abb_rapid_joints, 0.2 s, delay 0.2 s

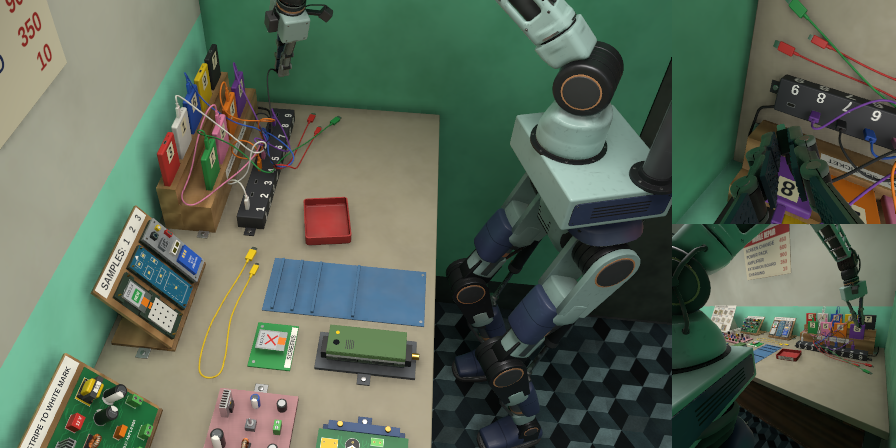R joints 39 45 6 73 -18 48 -38, 556 -426 199, 12 -27 -95, -20 93 -29, 11. Torso joints 398. Base. Camera 676 949 1044, -13 -69 -71, -98 18 0
MoveAbsJ [38.8,45.2,5.8,73.2,-17.6,48.0,-37.8], vmax, fine, tool0;
g_MoveTo 11.3;
Set_torso [397.6];
Set_base [0.0,0.0,0.0];

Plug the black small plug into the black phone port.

MoveAbsJ [48.4,46.9,13.8,67.9,-4.4,36.1,-36.7], vmax, fine, tool0;
g_MoveTo 0.3;
Set_base [0.0,0.1,0.0];
